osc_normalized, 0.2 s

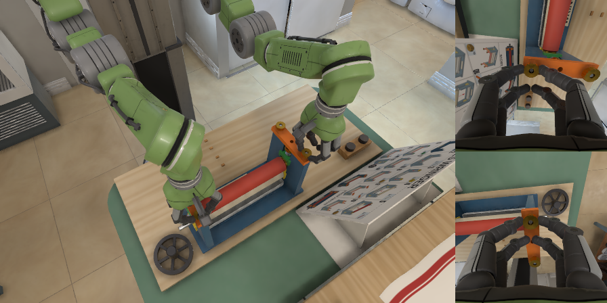R 612 -136 231, -1 0 -100, -6 -100 0, 20, tips 18 -18 146, 18 17 147, -18 8 144, -18 -10 144. L 625 181 232, 0 0 -100, -100 -8 0, 20, tips 18 18 147, 18 -18 147, -18 -8 143, -18 8 143. Base. Camera 851 -181 800, -48 26 -83, 51 86 -3

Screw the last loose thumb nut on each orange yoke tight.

[0.014, 0.044, -0.001, -0.012, -0.005, -0.674, 0.92, -0.001, 0.010, -0.006, 0.000, -0.023, -0.007, 0.000, -0.020, -0.010, 0.000, 0.022, -0.010, 0.050, -0.011, -0.003, 0.001, 0.003, -0.674, 0.92, 0.000, 0.008, 0.001, 0.000, -0.015, 0.008, 0.000, -0.008, 0.004, 0.000, 0.009, 0.003, 0.000, 0.000, 0.000]
